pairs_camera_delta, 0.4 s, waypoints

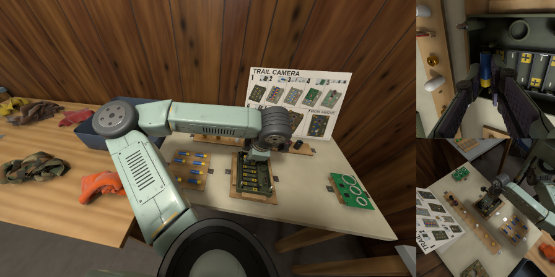R 168 72 548, 6 41 91, -16 90 -40, 13. Base. Camera 489, 0 -70 -71

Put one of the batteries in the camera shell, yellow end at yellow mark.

position x=+0 y=+4 z=+5 grip=-6
